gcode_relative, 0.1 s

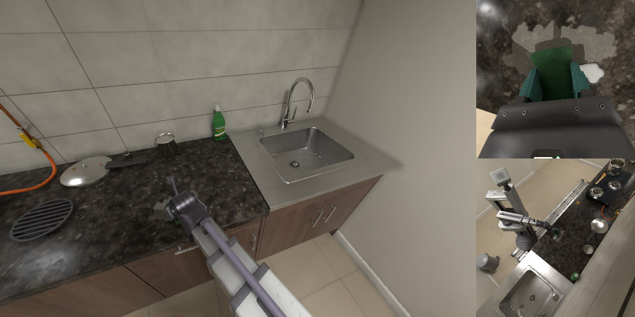R 188 624 937, 13 60 -79, 98 -22 0, 49. Base. Camera 24 218 1502, 63 44 -64, 57 -82 0

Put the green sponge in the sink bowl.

G91 G1 X17.8 Y-3.8 Z0.5 A0.0 B0.0 C0.0 S47.8
